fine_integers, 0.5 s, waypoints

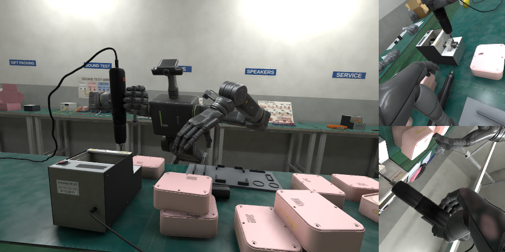R 724 87 269, 99 -11 2, 11 99 -3, 40, tips 15 20 125, 21 75 126, 4 75 125, -13 75 122, -27 70 109. L 621 286 134, -2 -18 -98, -82 57 -8, 96, tips 15 22 118, 21 -115 119, 4 -116 120, -13 -116 117, -29 -113 96. Base. Camera 1165 436 303, -94 -29 -17, -30 95 5
72381,8654,26873,621,15497,-1051,3963,1497,2043,12452,2102,7493,12566,414,7518,12538,-1267,7472,12169,-2702,6970,10948,62118,28556,13358,13950,-26910,2233,9600,1480,2177,11814,2106,-11470,11888,374,-11573,12034,-1259,-11552,11672,-2856,-11313,9593,0,0,0

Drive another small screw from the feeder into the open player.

72368,8666,26793,621,15482,-1047,2445,1196,4039,11957,2123,6215,12359,425,6979,12407,-1253,7148,12116,-2708,6973,10949,62085,28539,13392,13951,-26913,2234,9600,1483,2111,11810,2135,-11396,11900,375,-11569,12040,-1264,-11547,11677,-2838,-11406,9536,17,-20,-2
